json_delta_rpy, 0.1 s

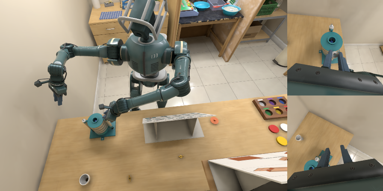R 440 -478 324, 42 -28 -86, -54 -84 1, 34. L 453 -206 233, -1 -70 -72, -100 0 1, 19. Base. Camera 775 129 983, -55 -13 -83, -16 99 -6

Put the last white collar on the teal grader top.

{"left": {"position": {"x": 0.0, "y": -1.0, "z": -3.6}, "grip": 0.00}}
